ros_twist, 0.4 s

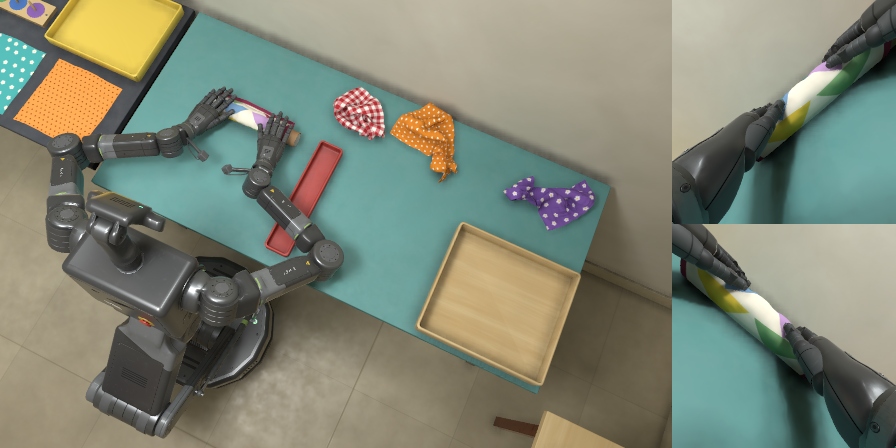R 586 -73 -10, 44 9 -90, 88 17 45, 29, tips 56 104 74, 27 143 97, 4 154 102, -17 145 98, -40 123 85. L 592 121 -7, 44 -8 -89, -88 17 -45, 29, tips 55 -104 75, 27 -143 98, 4 -153 102, -17 -145 97, -40 -122 86. Base. Camera -3 -558 1626, 26 11 -96, 42 -91 1

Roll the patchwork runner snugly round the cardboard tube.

right_twist: {linear: {x: 0.028, y: 0.001, z: 0.001}, angular: {x: 0.00, y: 0.00, z: 0.00}}
right_gripper: {position: 0.029}
right_thumb: {thumb_x: 0.000, thumb_y: 0.000, thumb_z: 0.000}
right_index: {index_x: 0.000, index_y: 0.003, index_z: -0.003}
right_middle: {middle_x: 0.000, middle_y: 0.000, middle_z: 0.000}
right_ring: {ring_x: 0.000, ring_y: 0.000, ring_z: 0.000}
right_little: {little_x: 0.000, little_y: 0.000, little_z: 0.000}
left_twist: {linear: {x: 0.028, y: -0.001, z: 0.004}, angular: {x: 0.00, y: 0.00, z: 0.00}}
left_gripper: {position: 0.029}
left_thumb: {thumb_x: 0.003, thumb_y: 0.002, thumb_z: -0.003}
left_index: {index_x: 0.000, index_y: 0.000, index_z: 0.000}
left_middle: {middle_x: 0.000, middle_y: 0.000, middle_z: 0.000}
left_ring: {ring_x: 0.000, ring_y: 0.000, ring_z: 0.000}
left_little: {little_x: -0.002, little_y: 0.003, little_z: 0.002}
cmd_vel: {linear: {x: 0.000, y: 0.000}, angular: {z: 0.000}}
